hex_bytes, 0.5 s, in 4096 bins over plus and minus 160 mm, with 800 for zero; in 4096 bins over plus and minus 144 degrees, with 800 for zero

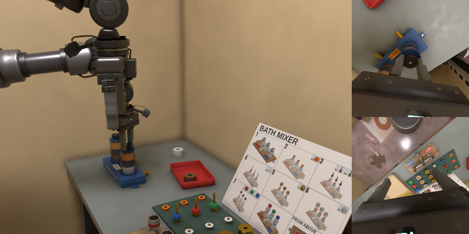R -125 196 717, 0 100 0, -3 0 100, 110. L -195 477 1300, 0 100 0, -48 0 -88, 33. Base. Camera 623, -1 27 96, 100 2 0

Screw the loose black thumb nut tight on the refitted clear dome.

8008008008008008000008008008007FF800B46C10800800800
